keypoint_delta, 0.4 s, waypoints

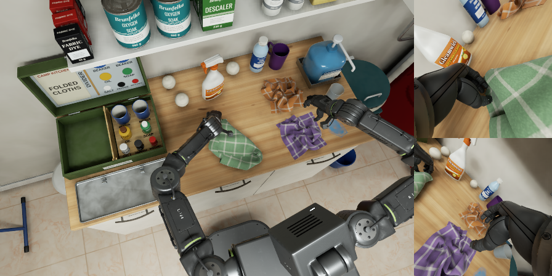R 409 975 493, -2 100 3, -42 -4 91, 53, tips 13 7 105, 18 72 106, 3 72 105, -11 73 102, -24 74 92. L 52 1164 526, 0 100 1, -16 1 -99, 15, tips 12 -22 105, 18 -52 105, 3 -48 105, -10 -48 102, -23 -51 92. Base. Camera 2077, 1 93 37, 100 -1 0

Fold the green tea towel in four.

R500500501502501496498501504t500500500i500500500m500500500r500500500l500500500 L500504500503500516498500487t500492500i500508500m500508500r500508500l500510500 B500500500
